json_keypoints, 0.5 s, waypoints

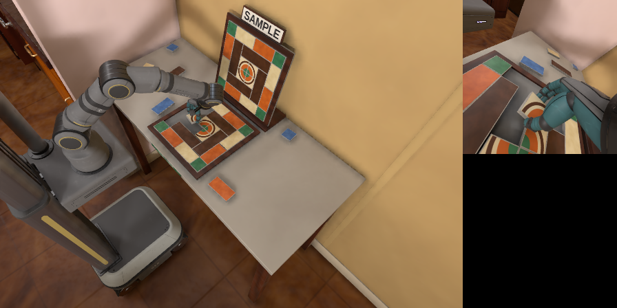R 457 -101 53, -16 0 -99, 18 98 -3, 43, tips 13 11 105, 18 67 105, 4 67 105. Base. Camera 25 -777 960, 38 40 -83, 73 -68 1
{"arm": {"points": [475.4, -101.6, 171.2, 451.2, -132.3, 53.4, 462.4, -70.2, 51.8], "thumb": [12.9, 11.4, 104.7], "index": [17.9, 67.0, 105.5], "middle": [3.5, 67.3, 105.4]}, "base": [0.0, 0.0, 0.000]}

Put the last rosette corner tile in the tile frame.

{"arm": {"points": [457.4, -129.6, 167.0, 435.9, -153.9, 48.9, 437.1, -105.1, 48.8], "thumb": [12.9, 22.6, 103.4], "index": [17.7, 60.2, 104.9], "middle": [3.6, 61.9, 105.1]}, "base": [-0.5, 0.1, 0.000]}
